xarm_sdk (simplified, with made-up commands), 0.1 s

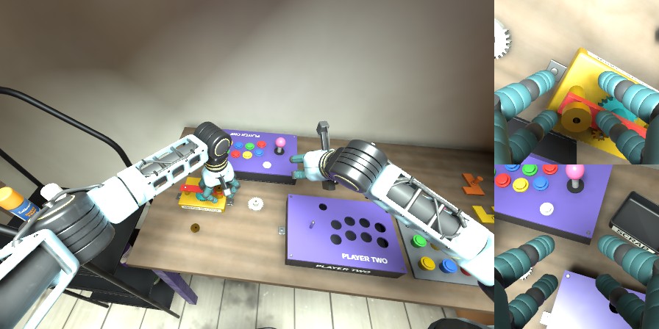R 492 -210 218, 65 4 -76, 6 -100 0, 33, tips 19 -25 131, 19 24 131, -19 24 131, -19 -24 131. L 522 23 82, 0 0 -100, -26 97 0, 32, tips 18 24 131, 19 -24 131, -19 -24 131, -19 24 131. Base. Head -7 50. Camera 130 -11 681, 63 -8 -77, -12 -99 0
right.set_servo_cartesian([491.9, -209.5, 217.9, -179.9, -41.0, 3.4])
right.set_gripper_position(248)
right.move_thumb(18.6, -24.5, 131.4)
right.move_index(18.6, 24.2, 131.2)
right.move_middle(-18.6, 24.1, 130.9)
right.move_ring(-18.6, -24.3, 131.4)
left.set_servo_cartesian([521.7, 22.9, 82.0, 179.9, -0.1, -164.8])
left.set_gripper_position(245)
left.move_thumb(18.5, 24.1, 131.0)
left.move_index(18.6, -24.4, 131.3)
left.move_middle(-18.6, -24.1, 130.8)
left.move_ring(-18.6, 24.3, 130.6)
base.move(0.0, 0.0, 0.0)
head.move(-6.9, 50.3)

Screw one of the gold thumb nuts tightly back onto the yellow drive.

right.set_servo_cartesian([491.9, -209.6, 217.9, -179.9, -41.0, 3.4])
right.move_thumb(18.6, -24.6, 131.4)
right.move_index(18.6, 24.3, 131.1)
right.move_middle(-18.6, 23.9, 131.6)
right.move_ring(-18.6, -24.4, 131.3)
left.set_servo_cartesian([528.5, 13.1, 82.5, 179.8, 0.0, -124.9])
left.set_gripper_position(244)
left.move_thumb(18.5, 23.8, 130.9)
left.move_middle(-18.6, -23.5, 130.2)
left.move_ring(-18.6, 24.6, 130.6)
base.move(0.0, -0.2, 0.0)
